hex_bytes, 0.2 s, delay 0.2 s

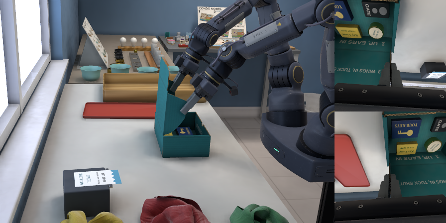R 40 425 1491, -48 87 -9, 19 0 -98, 2. L 74 432 1273, -61 79 -6, 10 0 -100, 2. Base. Camera 596, 1 33 94, 100 -4 0

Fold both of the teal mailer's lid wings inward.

88C81480D8336AF850FFF8967F28047CA6B67B8FD9800800800
